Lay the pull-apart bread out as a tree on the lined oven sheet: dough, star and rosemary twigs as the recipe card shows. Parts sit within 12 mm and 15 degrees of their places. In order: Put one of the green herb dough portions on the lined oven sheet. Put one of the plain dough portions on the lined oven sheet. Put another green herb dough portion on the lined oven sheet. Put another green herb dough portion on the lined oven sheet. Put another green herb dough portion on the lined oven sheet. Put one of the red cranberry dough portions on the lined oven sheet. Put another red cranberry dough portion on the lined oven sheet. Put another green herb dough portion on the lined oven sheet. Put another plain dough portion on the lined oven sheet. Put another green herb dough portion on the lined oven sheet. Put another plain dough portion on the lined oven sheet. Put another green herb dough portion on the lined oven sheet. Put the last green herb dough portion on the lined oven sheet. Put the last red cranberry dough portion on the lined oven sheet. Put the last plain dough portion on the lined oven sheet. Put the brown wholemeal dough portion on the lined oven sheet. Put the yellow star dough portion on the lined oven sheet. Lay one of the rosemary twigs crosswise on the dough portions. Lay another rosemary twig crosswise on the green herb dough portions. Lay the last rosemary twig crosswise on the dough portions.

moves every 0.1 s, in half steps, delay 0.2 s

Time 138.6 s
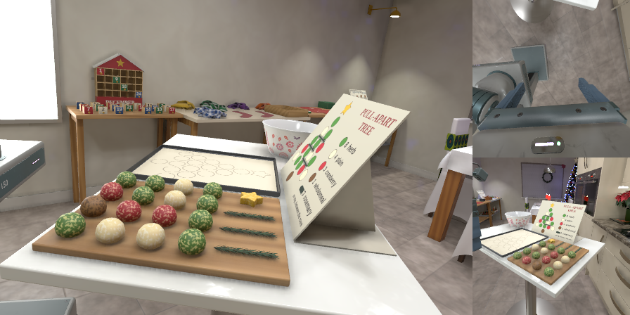C517 R364514377500600500520500402110e306442441

hold
B504500500
B516500500
B532500500
B547500500
B557500500
B561500500
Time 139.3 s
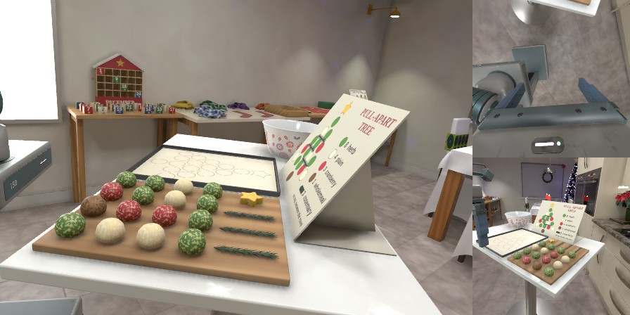C517 R372514378501600500520500402110e312442442

B561500500
B555500500
B545500500
B530500500
B514500500
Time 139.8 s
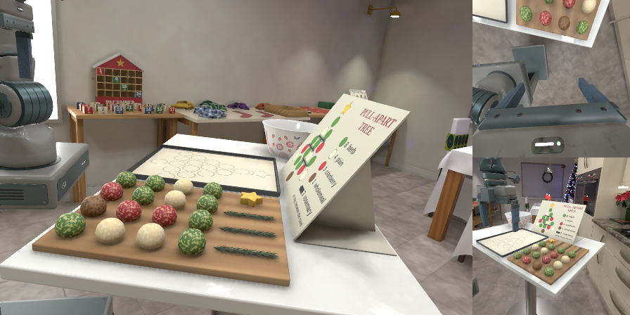C517 R401514384500600500520500402110e340442448

hold
hold
hold
hold
hold
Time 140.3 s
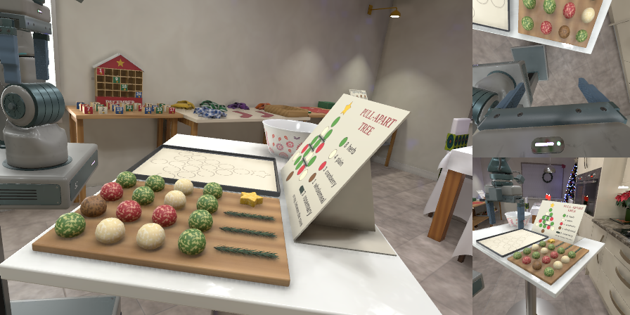C517 R406514385500600500520500402110e348442449

hold
R509512490500498500460
R522528479500498500460
R540550464500496500467
R553566453500492500500
R560576444500488500500
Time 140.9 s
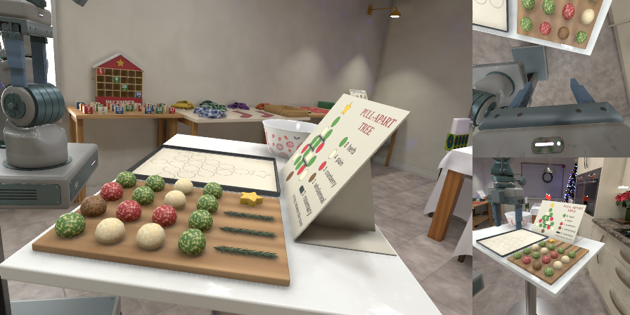C517 R408516383500600500521500402070e352441448

R563578440498488501500
R563580440498488501500
R562582443498488501500
R556584445499488498500
R552582451499488498500
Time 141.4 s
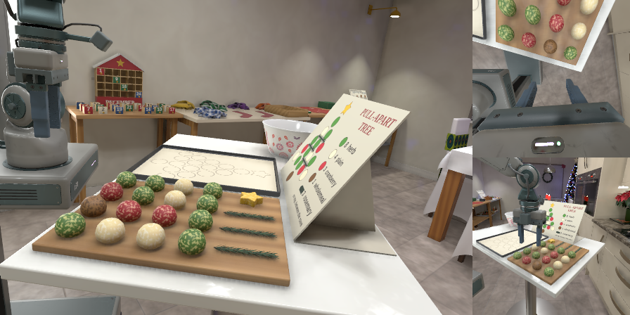C517 R423535370500600501529501404060e382442440

R541574461499492498500
R530564472497494499500
R515548484
R506534493500498500500
R502518499
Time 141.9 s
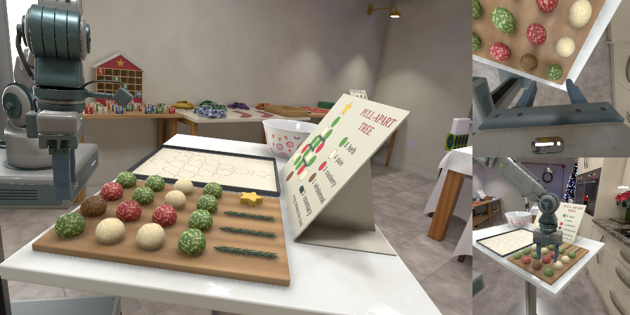C517 R434554359500600500537500407060e405451429

hold
hold
hold
hold
R497512497
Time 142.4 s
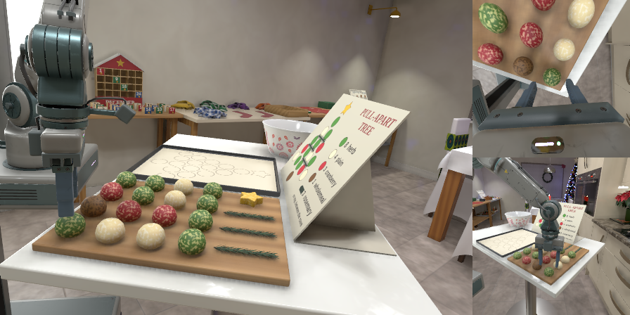C517 R435559358500600500538500407060e408453427

R494526496
R494540496
R497544497
R498536501
R500526500
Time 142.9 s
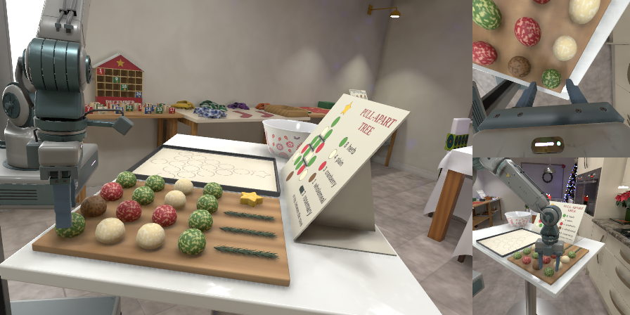C517 R434564357500600500538500407060e409455425

R500512500
hold
hold
R500498500499500498480
R500500500
hold
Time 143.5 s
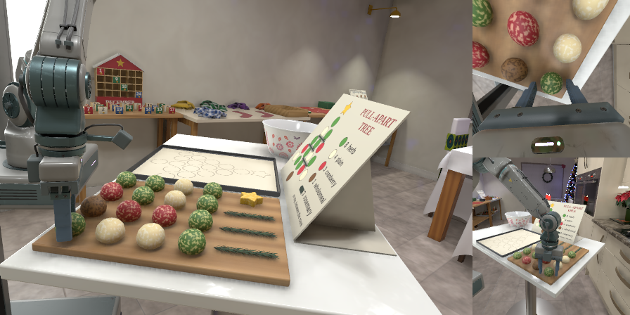C517 R434569357500600500538500407060e411457423

hold
hold
hold
R500484500
R504464505
R517446523
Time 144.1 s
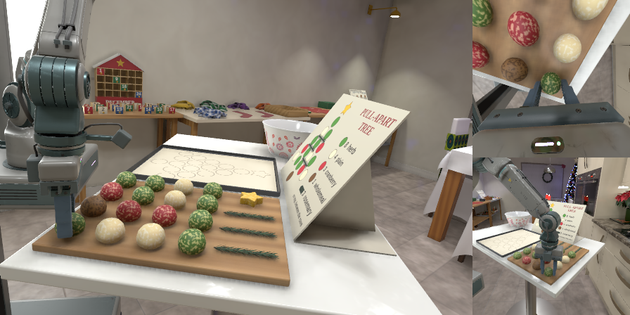C517 R434569357501600500538500407040e411456423

R533442550
R551458573
R560480587
R565498593
R566500597
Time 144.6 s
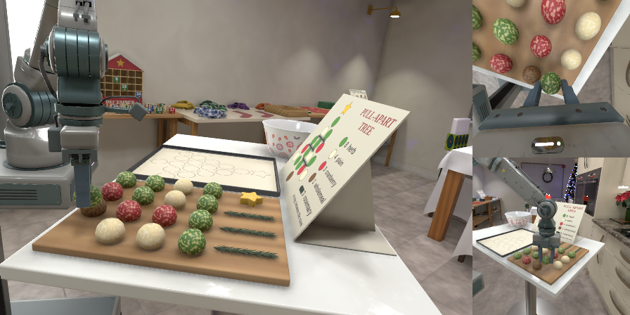C517 R440558366501600500538500407040e406451431

R564500598e507496548
R563500596500500500500e508500546
R565502595
R565500595
R563500596
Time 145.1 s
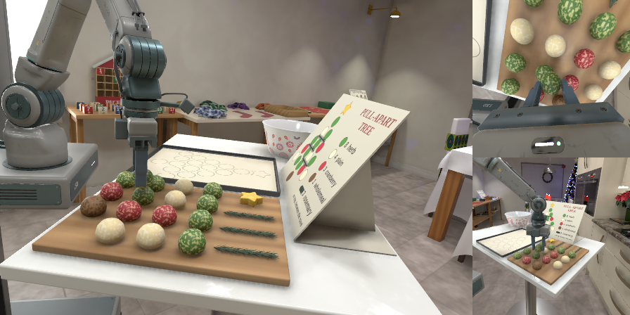C517 R456558390500600500538500407040e407450443

R563500596
R565500593
R565500593
R565500595
R563500596
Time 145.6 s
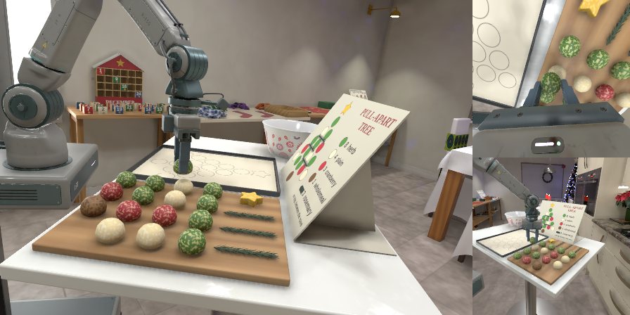C517 R473558414500600500538500407040e410451452

R563500596
R565500595
R565500595
R563502596e534530545
R562502592e534532545
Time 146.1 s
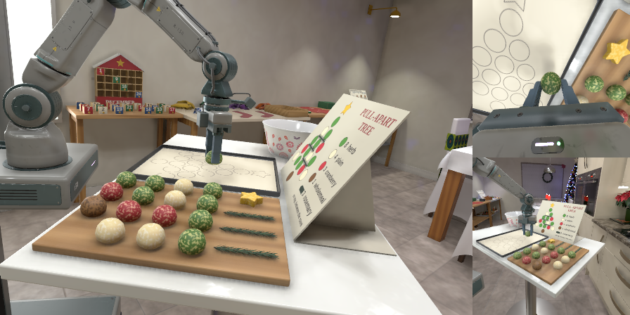C517 R489558438500600500538500407040e417456462

R558504587
R550512571
R537520554
R523524532
R510522515
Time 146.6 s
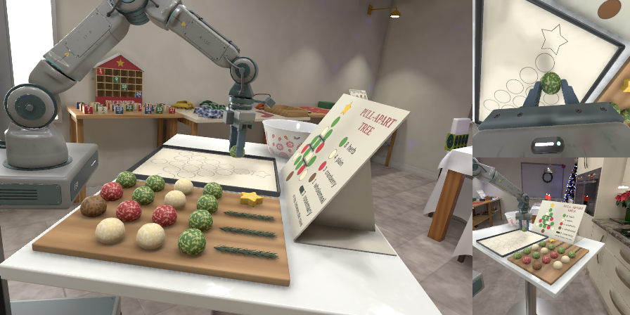C517 R505559460500600500538500407040e425464472

R501514504
R500506500
hold
hold
hold
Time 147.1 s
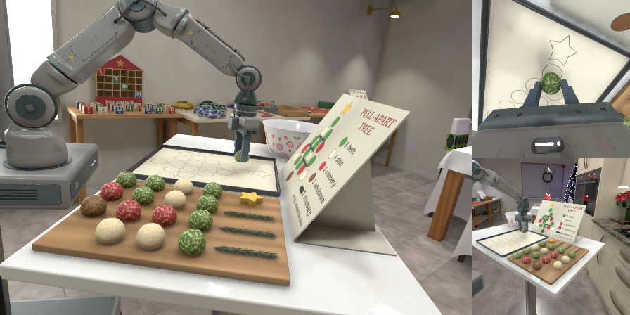C517 R508563464500600500538500407040e429468474

R497512499
R497524499
R497534499
R500532500500502500500
R500526500
R500518500500500500508
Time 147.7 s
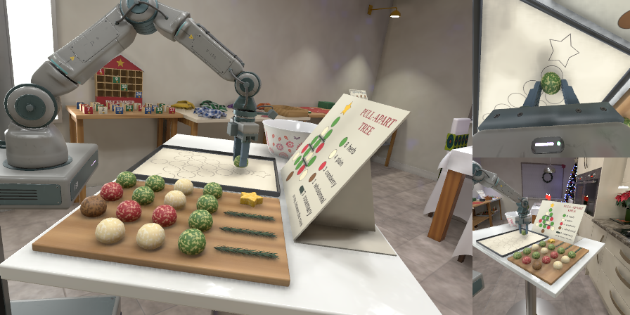C517 R507568464500600500538500407040e430469474

hold
R499502498
hold
hold
R500500500
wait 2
R500482500
R499460498
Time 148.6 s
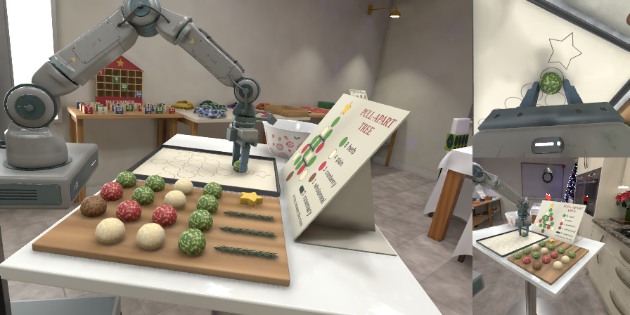C517 R507571464500600500537500407048e431470474

R494436485
R487428464500500500512
R477444432
R467472406e479472465
R464492392
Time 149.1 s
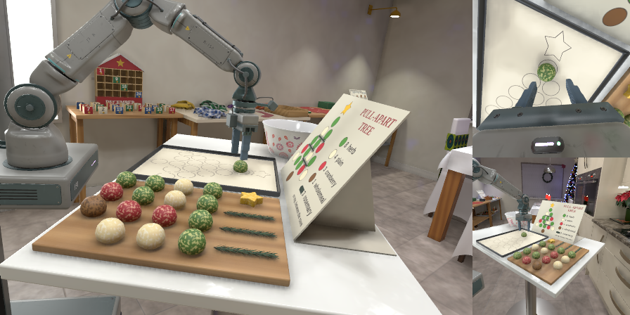C517 R506559460500600500537500407060e427465472

R462498391
R462498391
R461500389
R462500391
R460500391
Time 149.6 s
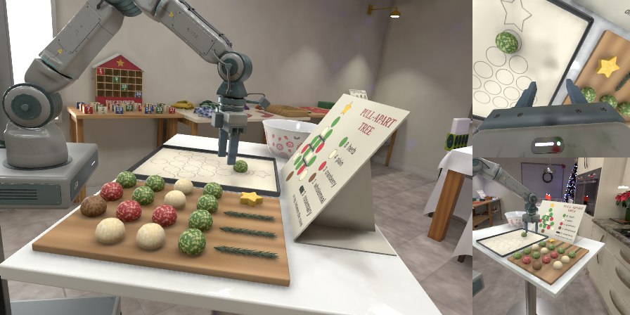C517 R496557433500600500537500407060e423459461

R462500391
R462500391
R462500391e504504458
R462498391
R463500390
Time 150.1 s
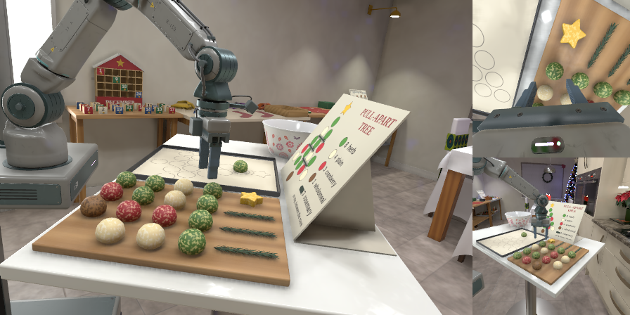C517 R486557405500600500537500407060e421458449

R463500390
R462500391
R460500393
R461500395
R465502400
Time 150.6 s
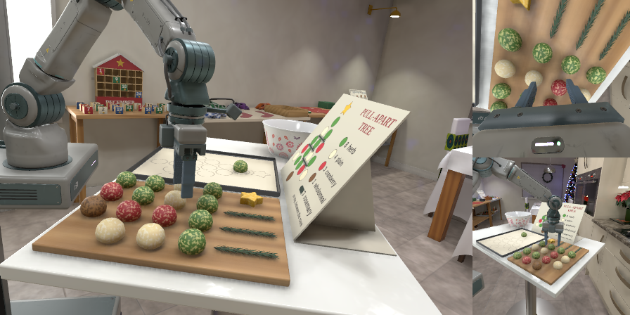C517 R476557377500600500537500407060e422460437

R471506415
R477512432
R487518458
R493520481
R499514496
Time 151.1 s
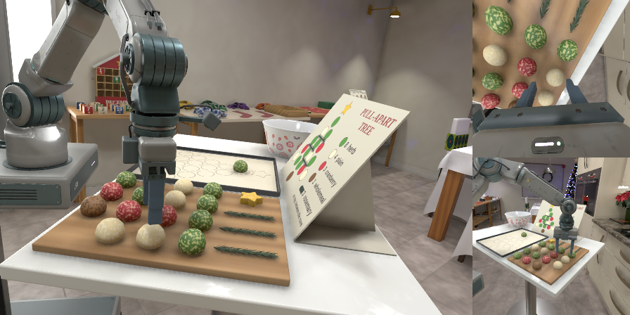C517 R468558356500600500537500407060e423464423

hold
R500500500
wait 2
R500510500e509508501
R499522498
R499534498
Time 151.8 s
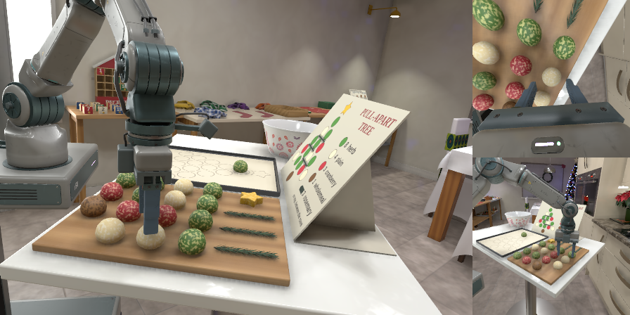C517 R468561354500600500537500407060e424466421

R499534498
R499528498
R500518500
R500510500
hold
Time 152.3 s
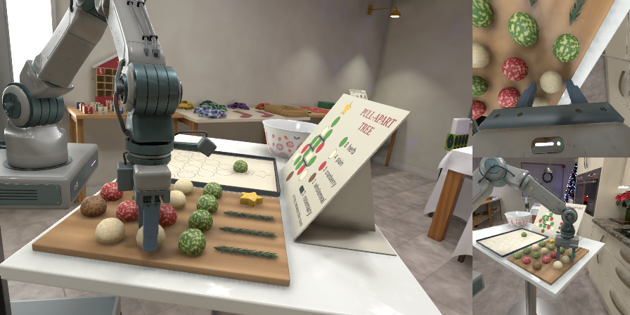C517 R468568354500600500537500407060e426469420

hold
R500500500500500500480
hold
R500502500
hold
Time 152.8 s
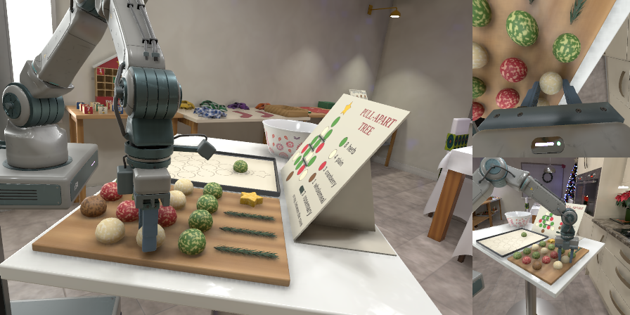C517 R468569354500600500537500407044e427469420

hold
hold
R500482500
R502464506
R507444531
R514442561
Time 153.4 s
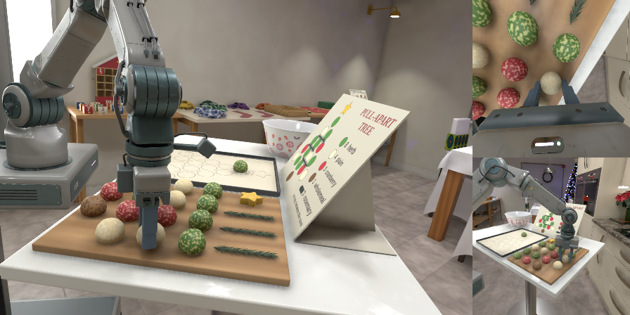C517 R468567354500600500537500407041e427469420

R521458590
R522482605
R525496614
R525498614e489478564
R525498614
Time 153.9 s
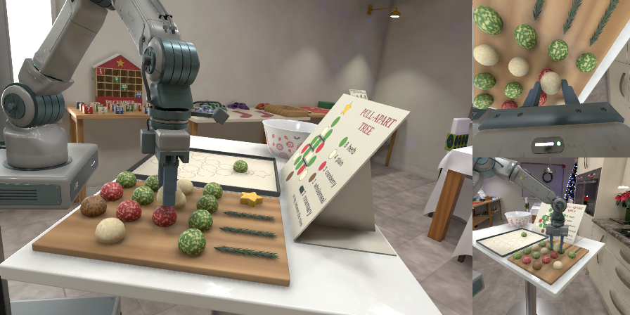C517 R472558373500600499537499407041e421461432

R525500614
R523500615
R525500614
R525500614
R525500614
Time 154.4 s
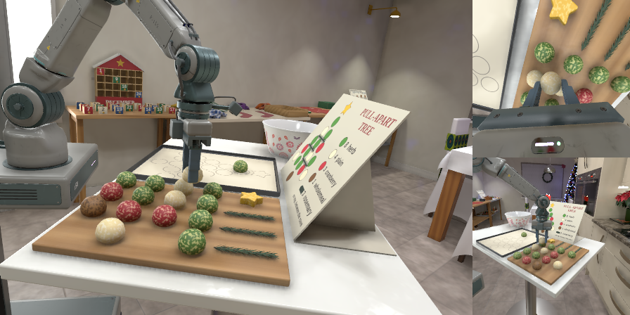C517 R479558402500600499537499407041e418456446

R525500614
R525500614
R525500614
R525500614e498506548
R523500615e501508549
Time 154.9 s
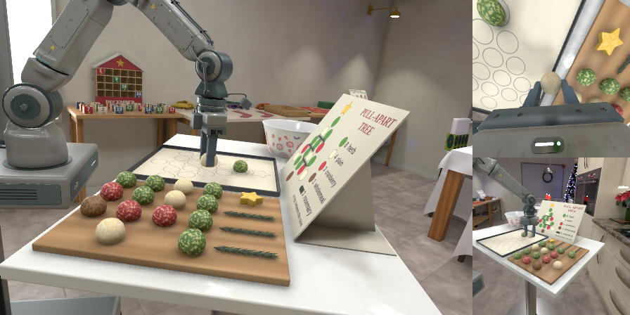C517 R486558431500600500537500407041e415454458

R525500614e503510548
R525500612
R524504604
R520510589
R515518569
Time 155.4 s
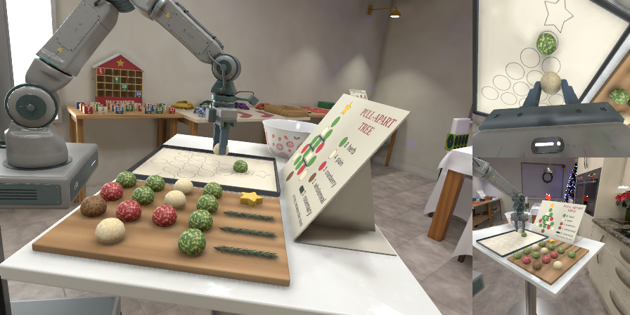C517 R492558460500600499537500407041e416456469

R508524544
R503524520
R502514506
hold
R500500500
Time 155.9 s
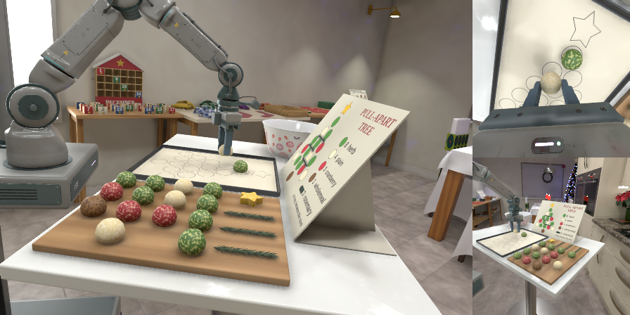C517 R495563473500600500537500407041e419460476

hold
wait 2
R497512499
R497526499
R497534499
R500534500
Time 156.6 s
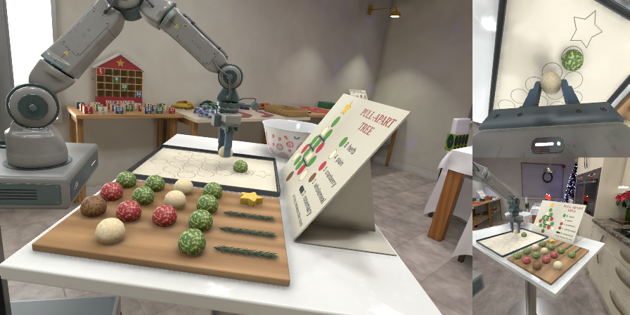C517 R495564473500600500537500407041e419461476

R498526501
R500518500502500499508
R499508498
R499504498500500500500
hold
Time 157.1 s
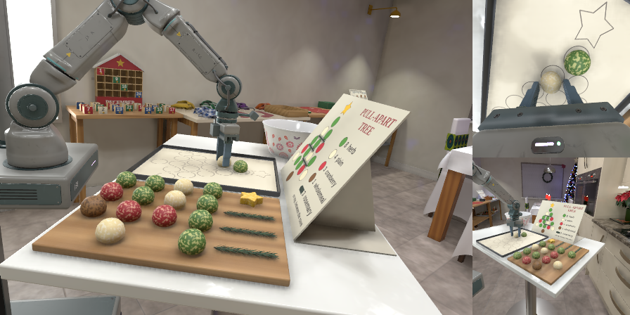C517 R495571473500600500537500407049e422463477

hold
hold
R500482500
R501462497
R498438484
R498430465500498500511
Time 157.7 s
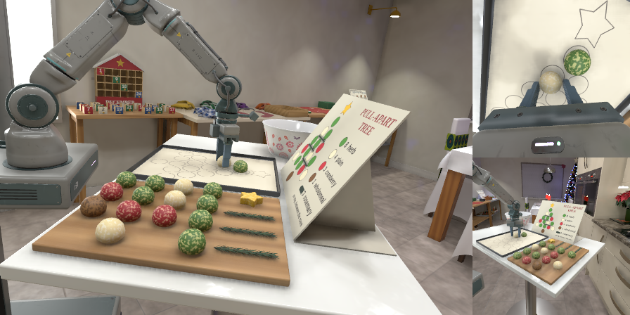C517 R494570473500600500537500407049e422463477

R497444433e479478472
R495472406500496500500e494486466
R494492391e502492459
R492498388500496500500e507496455
R492500388500496500500e509500456
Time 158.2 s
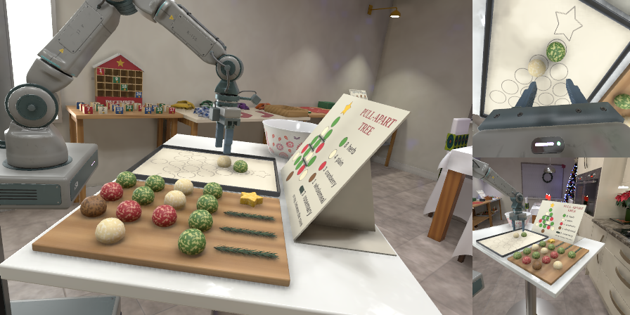C517 R494557460500600500539500408060e417457471

R492500388500494500500
R492500388
R492500388498496501500
R492500392498496501500
R493502400500496500500
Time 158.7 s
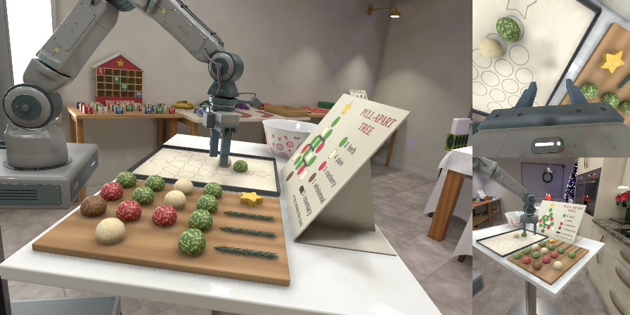C517 R492557432500600501542500409060e419457459

R494508415500496500500
R496514433
R498518460
R500520483
R499514496
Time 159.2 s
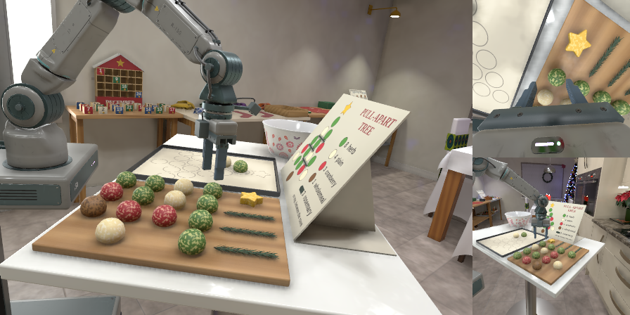C517 R490559409500600500545500411060e423459449

R500506500
hold
hold
R500510500
R500522500
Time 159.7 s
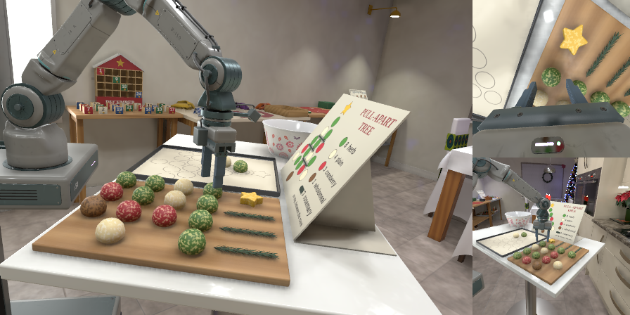C517 R490561406500600500545500411060e425461447

R500532500
R500534500
R500528500
R499520498
Re508506505
